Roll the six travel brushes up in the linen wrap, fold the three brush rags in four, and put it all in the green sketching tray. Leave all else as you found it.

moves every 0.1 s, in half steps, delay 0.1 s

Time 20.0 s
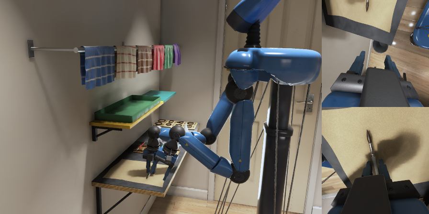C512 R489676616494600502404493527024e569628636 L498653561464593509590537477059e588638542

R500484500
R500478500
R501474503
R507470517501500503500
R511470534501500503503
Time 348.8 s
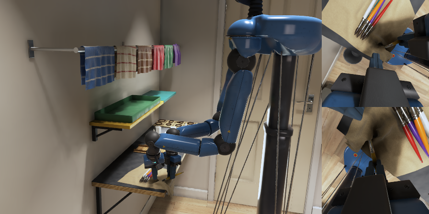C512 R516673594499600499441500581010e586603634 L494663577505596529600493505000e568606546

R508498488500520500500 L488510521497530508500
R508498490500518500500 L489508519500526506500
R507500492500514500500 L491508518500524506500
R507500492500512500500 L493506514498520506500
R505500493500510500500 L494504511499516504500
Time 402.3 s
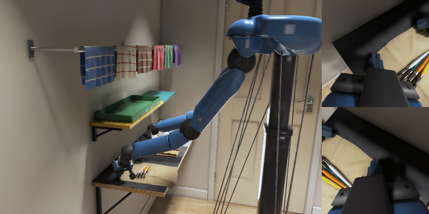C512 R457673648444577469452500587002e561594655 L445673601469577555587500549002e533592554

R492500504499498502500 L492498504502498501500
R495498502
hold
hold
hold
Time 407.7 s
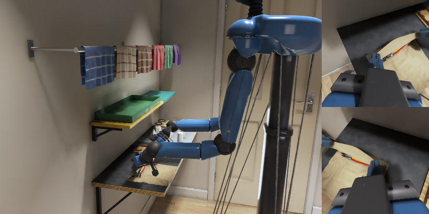C512 R480661643432568474465500594002e598606649 L467661595454568557579501562002e571606545

R514516496499506502500 L512516496502494501500
R511518498499506502500 L512516496502494501500
R510514497499504502500 L510514497
R507512498 L507512498500496500500
R504506499500502500500 L504506499
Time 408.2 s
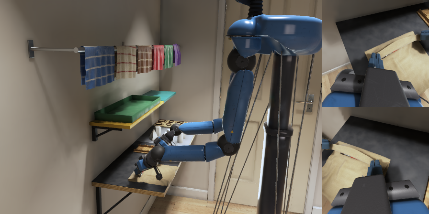C512 R483665642429567477469500595002e602607648 L471665594452567557576500565002e575607544

hold
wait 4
R500500500
hold
hold
R503506499501500498500 L504506499498500499500
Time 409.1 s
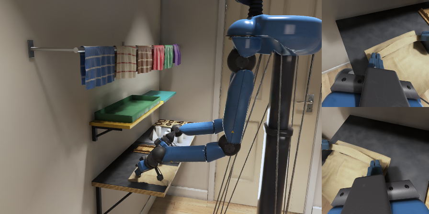C512 R484666642429567478470500595002e603607648 L471666593451567556575500566002e576607544

R507512498501500496500 L507512498496500499500
R507514498502500494500 L507514498495500496500
R507516498501500492500 L507514498494500494500
R505516498501500492500 L504516499494500494500
R503516499503500492500 L502516501493500495500
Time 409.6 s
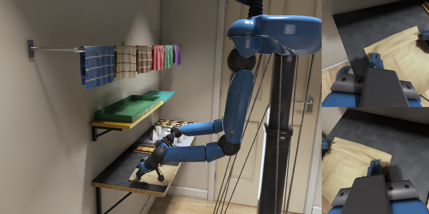C512 R485669641433571478470501595002e602607648 L473669593453571553575500566002e576607544

R498514499503500492500 L500514500495500496500
R498510499502500494500 L500512500495500496500
R500506500
hold
hold
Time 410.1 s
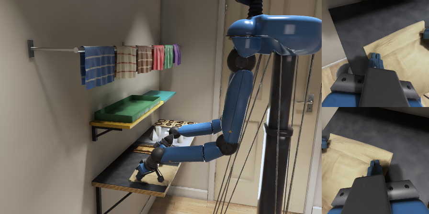C512 R485672641436574480470500595002e599607648 L473672593456574550575501566002e573607545

hold
R500498500500500500512 L500500500500500500512
hold
hold
hold
hold
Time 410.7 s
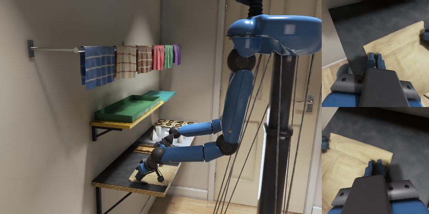C512 R485672641436574480470500595014e599607648 L473672593456574550575501566014e573607545

hold
hold
hold
R504496501 L501496496
R508492503 L505490493
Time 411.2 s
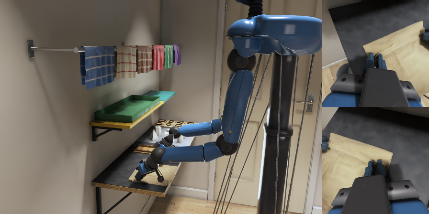C512 R485672641436574480470500595014e600607648 L473672593456574550575501566014e573607545

R509488503 L505488491
R511486504500500500503 L508486490500500500503
R511486504 L510486491
R514488503500500500506 L512488491500500500506
R515486501502498501500 L511486493499502502500
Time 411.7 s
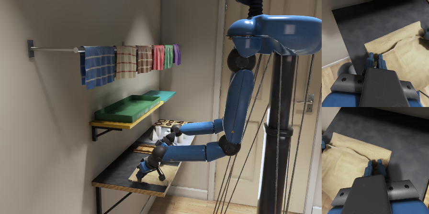C512 R488669642436574480470500595017e603607648 L474669591456574550575501566014e576607544

R515486501506498500503 L512486496497504503504
R517486500511494500500 L515488495492506506500
R518486498515492501504 L517486495488508509504
R520486499520490503500 L519484494485510512500
R524486498522486504503 L522486493482512515503
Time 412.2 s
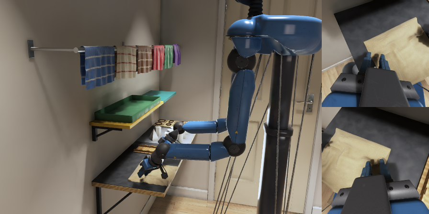C512 R492665642437575483466493594027e608607647 L478665589454575548578508562027e582607543

R524484498525484502500 L522486493479516516500
R526486499528484504503 L522486493479516518504
R526488499530484504500 L522486491477516517500
R527490497531484503504 L522488491477516517503
R527490497528484504500 L524490492476516519500
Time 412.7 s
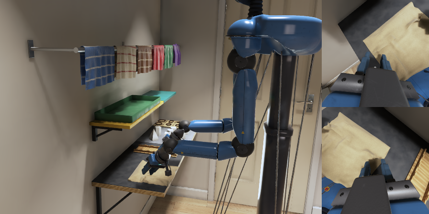C512 R499662642436576493454469583033e616607648 L484661587449576539583531547034e590607540

R527490497528484504503 L526492492478516520503
R527492495527484503500 L524492494479516518500
R527496495525486502504 L526496492480514514504
R528504493525488502500 L530504494482512515500
R530510487525486502504 L531510496481512517504
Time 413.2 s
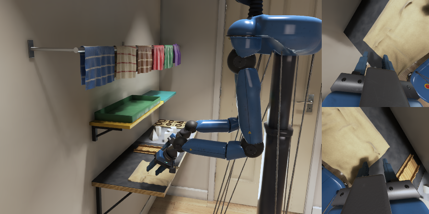C512 R507659641434575504444447563044e624606650 L491659585441575532581553525043e599605536

R534516482527486503500 L535516498478514515500
R535522480527486503504 L541524498478514515504
R535530479527486501500 L543528498478514515500
R536530477527486501504 L542530502478514515504
R533530478525486501500 L539530503478514513500
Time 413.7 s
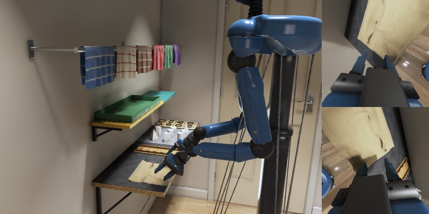C512 R516665636431571513438432540052e629604655 L502664584434571525573568502051e605603528

R529528478523488500504 L535528502481512512504
R523522483517490500500 L530524500486510510500
R515516486513492500500 L521516501489508507500
R508510494 L512508502494504504500
R503502499
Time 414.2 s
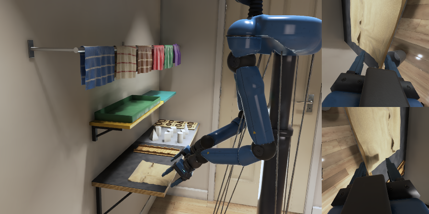C512 R524671631429567520435426519060e628604660 L510671585429567521565574483059e604601520

R500500500500500500500
hold
hold
hold
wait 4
R505506504 L500506494
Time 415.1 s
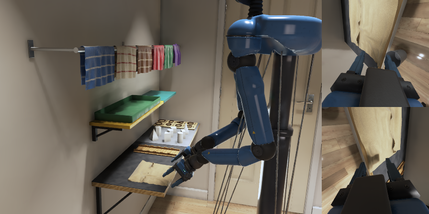C512 R524672631429567520435426518060e628604660 L511672585428567521564574482059e604601520

R509514510501500503500 L502514488499500502500
R510520514501500504500 L503520486499500504500
R510522514501500504500 L501522485501500504500
R510524514 L501522485
R507522509501500503500 L501522490
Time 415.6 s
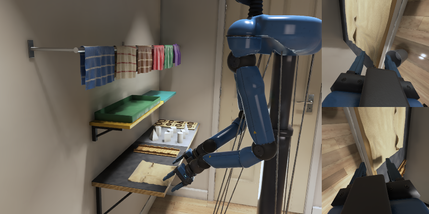C512 R526677634427565520437424517060e629604661 L511677581427565521562576483059e605601520

R505520504 L502520494499500502500
R502518501 L501518498
R500514500 L502514501
R500510500500500500490 L500510500500500500490
R503502499 L503504499
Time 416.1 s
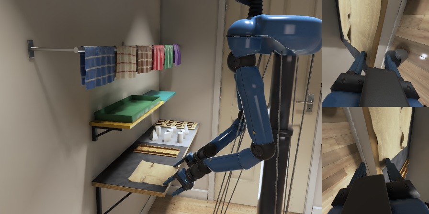C512 R527682635426564521438423517060e628604660 L512682581426564521562577482059e604601521

R504496499500500500480 L503496499500500500480
R504492499 L506496496
R503490499500500500472 L508500494499498497490
R501490498 L505496498
R502496501499500497488 L503498499499500496491
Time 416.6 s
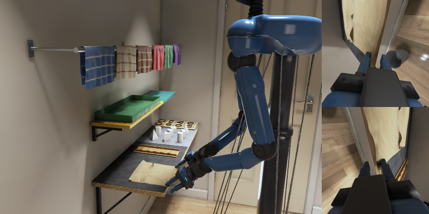C512 R527679634426563521439423517033e629604661 L512679581425563520561578483033e605601520

R497494501 L498494499
R497494503501500498491 L498496499499500497491
R495492502 L496492501
R497492503499500497492 L496494501498500499492
R495490502 L495490502
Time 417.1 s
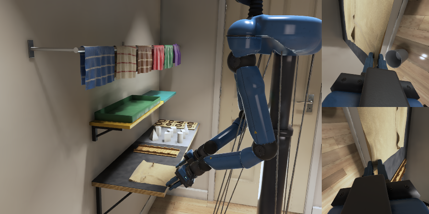C512 R527677634426564521438423517011e630603661 L511677581426564521562577483011e605601520

R495494502500500500495 L496492501501500498495
R494492500 L496492501
L496494501
hold
R498498499
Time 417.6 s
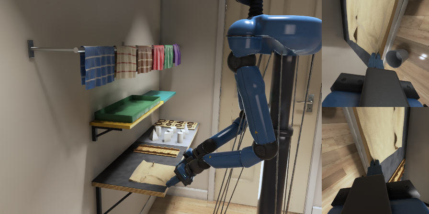C512 R526675635426564520438423517002e630603661 L510675581426564521562576483002e606601521

hold
hold
hold
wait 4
R504498501499500496500 L505498498499500497500
R510496501498502493500 L508496494496500492500
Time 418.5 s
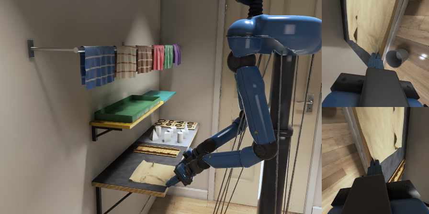C512 R526675635427565520437424517002e631603661 L511675581427565520563576482002e606601520

R513496500497502490500 L510496495495500490500
R515496499496500488500 L512494496496500488500
R518496498496500486500 L517496493496500486500
R519498494497500484500 L519496494497500484500
R522498493495500483500 L522498493495500483500
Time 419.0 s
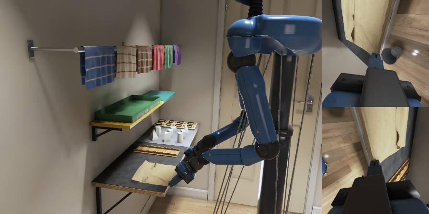C512 R530674634434573519430432520002e632603662 L514674579434573518570568480002e608600520

R524498494495500483500 L524500494495500483500
R521500495495500485500 L521500495496500486500
R515500495496500488500 L514498496498500489500
R508498496 L507498498
hold
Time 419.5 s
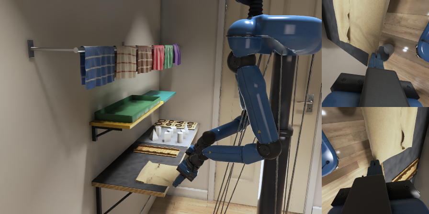C512 R535674633444582516421442522002e634602662 L519674578445582516579558478002e609599519

L500500500498500499500
hold
hold
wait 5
R509500499498500493500 L510500497499500496500
R518500498496500488500 L518500496498500489500
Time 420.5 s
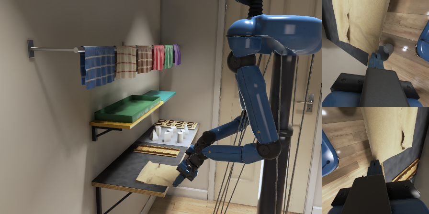C512 R535674633445582516421442522002e634602662 L519674578445582515579557478002e609600519

R524498494495500485500 L525498494497500484500
R526498492496500482500 L528498493495500483500
R528498493496500482500 L529498491495500483500
R526496492495500483500 L526498492496500482500
R528494493495500483500 L526494492495500483500
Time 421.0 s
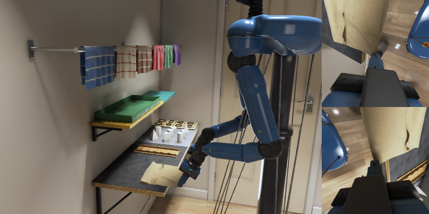C512 R541673631457589512414455524002e634602662 L526673576456589512586545476002e610599519

R528490493495500483500 L528490493495500485500
R524486494496498486500 L525486494496500486500
R517482495498500489500 L519482494498500489500
R509480499497500490500 L508480496499500491500
R500478500498500493500 L500478500498500493500
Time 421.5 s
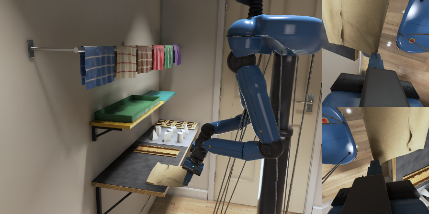C512 R548670629470595509409469525002e635602662 L533670574469595509591532474002e611599518

R496474501 L496474501498500495500
R493472502499500497500 L493472502
R490472503499500496500 L490472503499498497500
R490472503 L490470503499498497500
R489472502501500498500 L489472502499500497500
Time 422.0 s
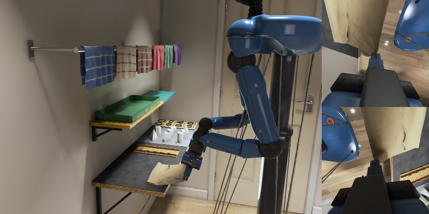C512 R547663630474596507407473526002e634603660 L532663575473596508593528475002e610600521

R488474504499500497500 L489474502499500497500
R490476505 L489476502499500497500
R490476503 L489476502
R489476502501500498500 L489478502499500497500
R486478504 L488478504
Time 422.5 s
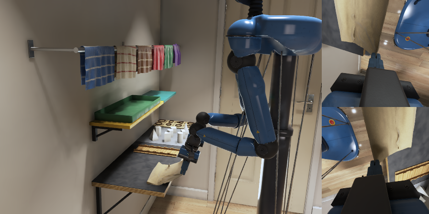C512 R544656630475597507407475526002e632603657 L529656575475597507593526474002e608601524

R485480505499500497500 L485478505501500498500
R483480505499500497500 L484480503499500497500
R483480505 L483480505499500497500
R483480505501500498500 L483480505
R483480505 L482480504
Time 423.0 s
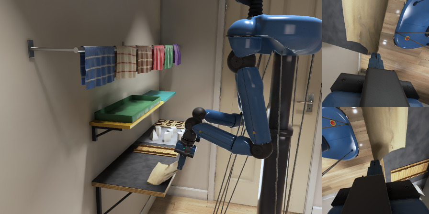C512 R540650632478597506406477526002e627605654 L525650577477597506594523474002e603603528

R483482507 L481482506
R479484505 L482484504
R479484505 L479484505
R479484505 L479484505
R478484507 L478484507
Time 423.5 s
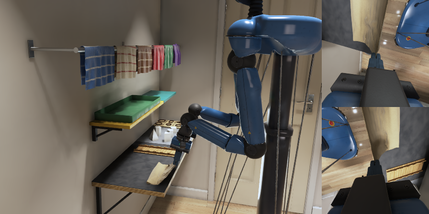C512 R534645633478597506406477526002e622606651 L519645578478597506594523474002e598605532

R476484508 L476484506
R474484508 L474484508
R472484507 L472484507
R472486507501500498500 L472486507
R471488509 L472488507
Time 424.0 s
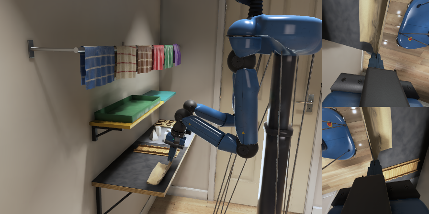C512 R527641635478597506406477526002e614607649 L512641580478597506594523474002e591606537

R471490509 L472488507
R474492508 L472490507
R474494508 L474494508
R474496508499500502500 L474498508
R472498507 L471498509
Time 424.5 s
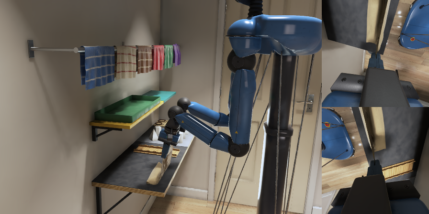C512 R519638637479598506406478526002e606607647 L505638582478597506594523474002e584607542

R471500509501500503500 L469498508501500503500
R469498510501500504500 L469498508501500504500
R469498508501500504500 L469500508501500504500
R469498508502500505500 L469498508501500504500
R474500508502500505500 L472498507502500505500
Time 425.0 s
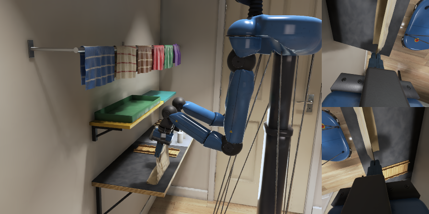C512 R511638640476597506407475526002e600607646 L496638584476597507593525474002e577607545

R476500506501500504500 L476498506502500505500
R481498506501500504500 L482500504501500504500
R485498505 L486500504
L493498502
L497498501
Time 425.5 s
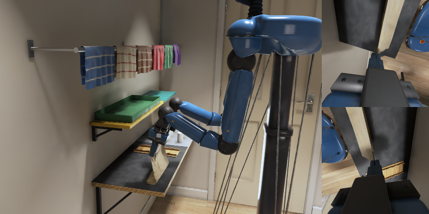C512 R505638641472596507408471525002e597606646 L490638586472596508592529474002e574607547

R500500500
hold
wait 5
L500500500
R493502502501500503500 L493502502501500503500
R486506504502500505500 L484506503501500504500
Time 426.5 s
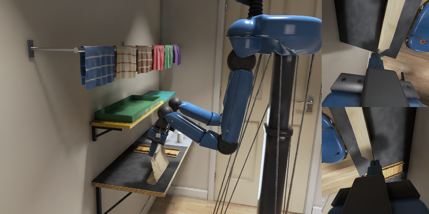C512 R504638641472596507408471525002e596606646 L489638586472596508592530475002e574607547

R481508506502502505500 L479508505501500504500
R476508506502502505500 L476510506502500505500
R472508507502500507500 L472510507502500507500
R472510507502500507500 L471510509502500507500
R474512508502500507500 L471512509502500507500
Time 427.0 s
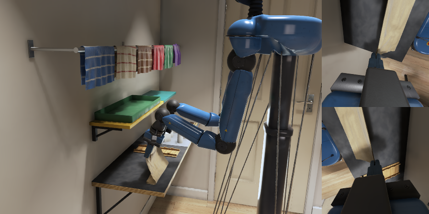C512 R498641643467594510410465525002e594606646 L483641588467594509590535475002e572606548

R473512510502500507500 L472512507502500507500
R474512508504500508500 L475512506502500507500
R476512506504500508500 L476514506502500507500
R478512507502500507500 L476514506502500507500
R479514505500500506500 L479514505502500507500
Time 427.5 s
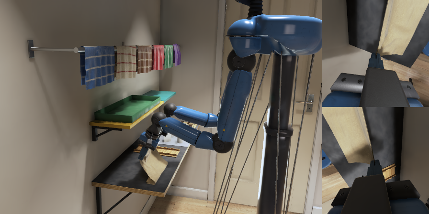C512 R490645645460591512412459524002e592605646 L475645590460591511588541476002e569606549

R479516505502500507500 L481516506502500507500
R481518506502500507500 L481518506502500507500
R483520505502500505500 L482520504502500507500
R483520505502500505500 L482520504502500505500
R482520504502500507500 L483520505502500505500
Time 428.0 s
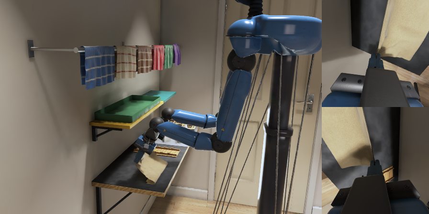C512 R485650647456589513414454524002e590605646 L470650592455589512585546476002e568606550

R483522507 L483522505501500504500
R485522505501500504500 L486522504501500504500
R486522504501500504500 L486522504501500504500
R486522504501500504500 L486522504501500504500
R485522505501500504500 L486522504
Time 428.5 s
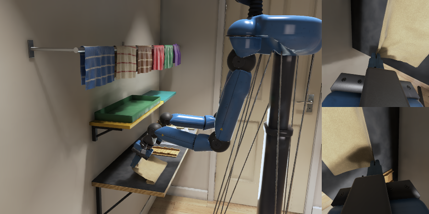C512 R481656648452587514417450523002e589605646 L465656593452587513583550477002e566605551

R487524506501500503500 L486524504501500503500
R488526504501500503500 L486526504503500503500
R488526504501500503500 L488526504501500503500
R489524502501500503500 L490524503499500502500
R493524502 L493524502499500502500
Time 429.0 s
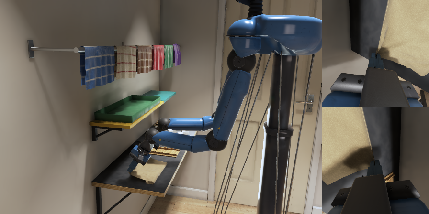C512 R477663649450585514418448523002e586604646 L461663594450585514582552477002e563605552

R497526501 L496526501501500503500
R500528500 L500528500
R503530499 L504530499
R504528499 L505528498
R504522499 L505522498
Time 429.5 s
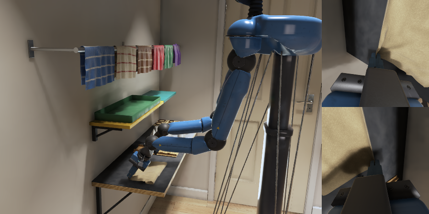C512 R476671649449585515418447523002e584604646 L461671594449585515582553477002e562604552

R503512499 L503512499
hold
hold
hold
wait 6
R502500501499500502512 L500500500500500500512
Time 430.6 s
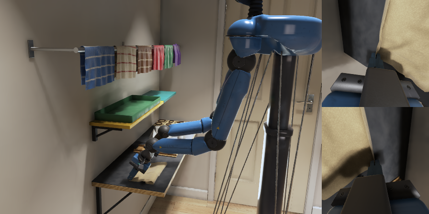C512 R477674649449585515418447523002e584604646 L461674594449585515582553477002e562604552

hold
hold
hold
hold
hold
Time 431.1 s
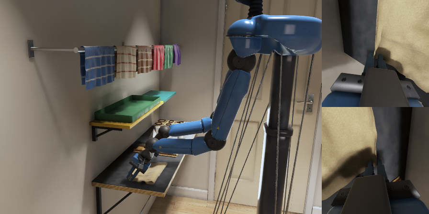C512 R477674649449585514419447523014e584604646 L461674594449585515582553477014e562604552

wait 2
R496492501 L497494501
R493486502 L496488501
R493482502 L493482502
R493482502501500498503 L493480502498500499503
R494480500 L494478500
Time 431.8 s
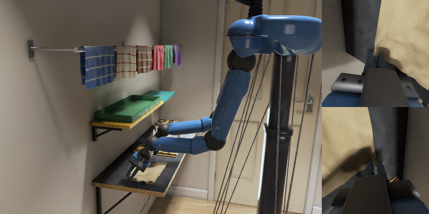C512 R476671650449585514418447523014e584604646 L460671594449585514582553477014e561604553

R496478499500500500514 L496478499500500500510
R505476491499498496500 L505478493501500496500
R514474479498498493511 L514474486503502491508
R522472468498500489500 L523474478505506485500
R530474458497502484511 L529474472507506481508
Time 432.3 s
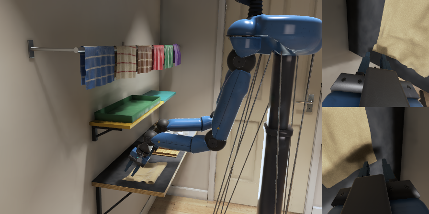C512 R477664646453587513416451523039e584604645 L462664592453587516584549477032e562604552

R532478452495500483500 L533478472507506479500
R532486452494500481507 L534484476507506479505
R532496452493500478500 L535490480506504477500
R529504453494500476507 L536494481504504476505
R528510451492500474500 L538496482502502475500
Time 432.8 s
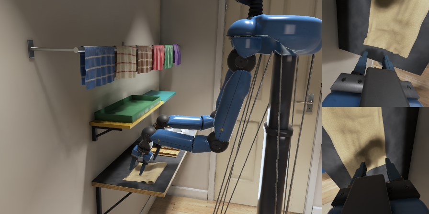C512 R486660633469595509409468525063e583603643 L471660585473593524591533475050e564605549

R527510448491500471507 L540498483501502475505
R529510449491500471500 L538498484500502477500
R528508453492500474507 L535496485500502477505
R522508463495500477500 L530496487499500480500
R515506471495500483500 L520498490499500485500
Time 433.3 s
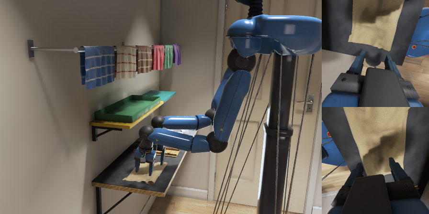C512 R493663620494600502404494527078e575600639 L482659581495597525596512474060e562605548

R508502484497500490500 L510500495
L504500499
hold
hold
hold
hold
